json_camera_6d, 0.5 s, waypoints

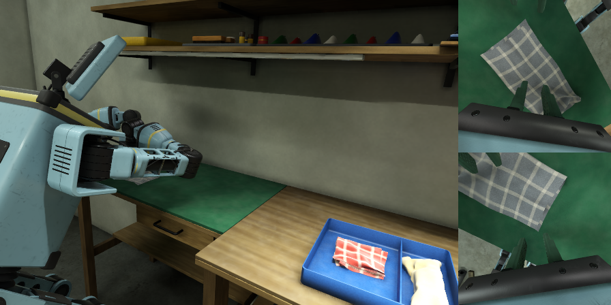R -411 87 1295, -8 91 41, 99 3 13, 34. L -471 37 1424, -4 99 11, -99 -3 -14, 29. Base. Camera 513, 5 -96 -27
{"right": {"position": [-0.411, 0.087, 1.295], "rotation": [-0.103, -0.421, 0.901, 0.991, 0.031, 0.128], "gripper": 0.034}, "left": {"position": [-0.471, 0.037, 1.424], "rotation": [0.133, 0.116, -0.984, -0.990, -0.028, -0.137], "gripper": 0.029}, "base": [0.000, 0.000, 0.000]}

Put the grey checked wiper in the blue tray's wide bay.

{"right": {"position": [-0.411, 0.099, 1.311], "rotation": [0.410, -0.283, 0.867, 0.907, 0.222, -0.357], "gripper": 0.034}, "left": {"position": [-0.371, 0.069, 1.419], "rotation": [-0.403, 0.155, -0.902, -0.904, -0.218, 0.367], "gripper": 0.032}, "base": [0.000, 0.000, 0.000]}
